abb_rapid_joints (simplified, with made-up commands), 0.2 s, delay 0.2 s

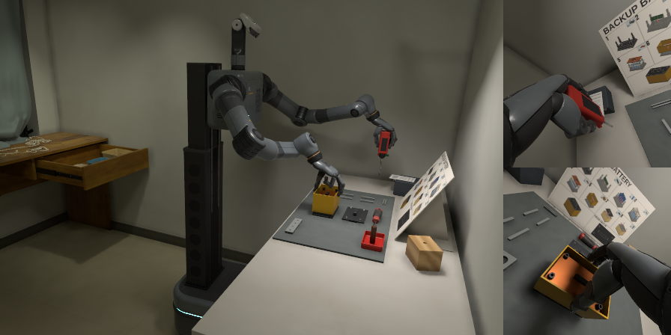R joints 38 49 -76 119 10 -77 91, 490 -76 102, 0 -1 -100, 100 -6 0, 81, tips 17 -4 124, 28 94 125, 6 94 125, -14 43 56. L joints 37 41 -26 91 28 -77 40, 694 284 243, 1 2 -100, -99 -16 -2, 36, tips 13 -21 123, 26 -72 125, 6 -75 125, -14 -67 121. Torso joints 690. Base. Camera 654 -1564 613, -31 91 -28, 94 33 3
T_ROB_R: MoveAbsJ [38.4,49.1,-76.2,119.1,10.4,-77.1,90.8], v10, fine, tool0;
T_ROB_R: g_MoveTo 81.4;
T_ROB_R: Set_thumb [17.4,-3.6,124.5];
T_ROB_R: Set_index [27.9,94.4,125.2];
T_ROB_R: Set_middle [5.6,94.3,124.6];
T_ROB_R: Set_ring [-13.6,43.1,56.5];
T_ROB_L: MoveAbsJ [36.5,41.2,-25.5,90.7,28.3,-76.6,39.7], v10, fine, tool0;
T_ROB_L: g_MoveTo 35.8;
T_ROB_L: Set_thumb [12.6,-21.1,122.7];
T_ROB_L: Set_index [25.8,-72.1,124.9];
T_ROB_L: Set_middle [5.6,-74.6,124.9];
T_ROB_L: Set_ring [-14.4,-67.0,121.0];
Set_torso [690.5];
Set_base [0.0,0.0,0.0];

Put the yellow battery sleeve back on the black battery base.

T_ROB_R: MoveAbsJ [38.4,48.9,-76.3,118.9,10.2,-77.1,90.9], v10, fine, tool0;
T_ROB_R: g_MoveTo 66.4;
T_ROB_R: Set_thumb [18.9,19.9,126.6];
T_ROB_R: Set_index [27.0,80.0,126.1];
T_ROB_R: Set_middle [5.6,80.2,123.6];
T_ROB_R: Set_ring [-13.5,43.2,56.5];
T_ROB_L: MoveAbsJ [36.5,41.3,-25.4,91.0,28.3,-76.7,39.7], v10, fine, tool0;
T_ROB_L: g_MoveTo 20.9;
T_ROB_L: Set_thumb [18.3,-52.9,112.8];
T_ROB_L: Set_index [23.9,-52.5,119.6];
T_ROB_L: Set_middle [5.6,-62.4,121.7];
T_ROB_L: Set_ring [-14.6,-66.8,121.0];
